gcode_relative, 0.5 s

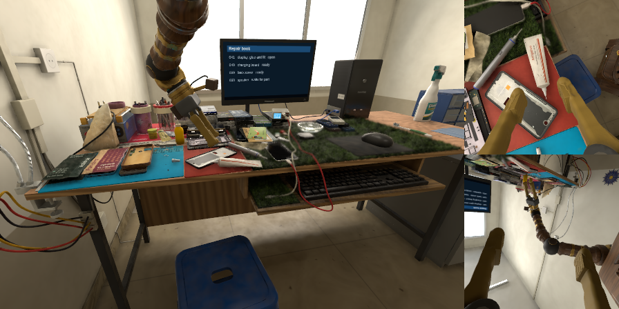R 417 -124 977, 11 99 -7, -99 12 6, 100. L 573 395 857, 30 -42 -86, -81 -59 0, 46. Camera 165 52 1032, 76 52 -40, 56 -83 -1

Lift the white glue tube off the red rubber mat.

T2 G91 G1 X13.4 Y-15.2 Z-34.3 A-0.4 B-0.2 C-0.5 S46.0
